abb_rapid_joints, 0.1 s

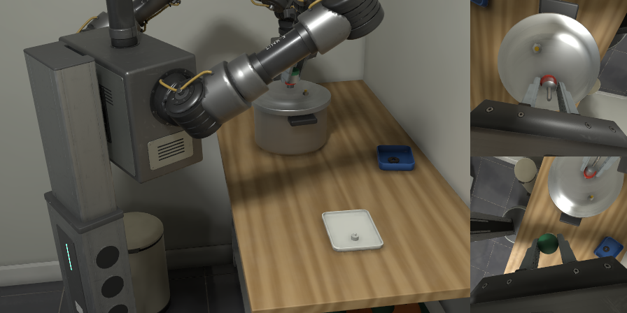R joints 127 32 -102 113 -63 34 -92, 463 -124 1126, -2 34 -94, 100 5 0, 34. L joints 123 -6 -132 70 -57 45 -133, 600 41 1037, 0 0 -100, -86 51 0, 34. Torso joints 699. Base. Camera -587 -1302 1702, 52 72 -46, 80 -60 -4
T_ROB_R: MoveAbsJ [126.8,32.4,-101.8,113.1,-62.6,34.3,-91.6], vmax, fine, tool0;
T_ROB_R: g_MoveTo 34.3;
T_ROB_L: MoveAbsJ [122.6,-6.4,-131.7,70.1,-56.7,45.1,-132.7], vmax, fine, tool0;
T_ROB_L: g_MoveTo 34.3;
Set_torso [698.7];
Set_base [0.0,0.0,0.0];

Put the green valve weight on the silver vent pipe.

T_ROB_R: MoveAbsJ [126.8,32.4,-101.8,113.1,-62.6,34.4,-91.6], vmax, fine, tool0;
T_ROB_R: g_MoveTo 0.0;
T_ROB_L: MoveAbsJ [120.1,-5.5,-126.3,67.6,-64.6,42.1,-109.7], vmax, fine, tool0;
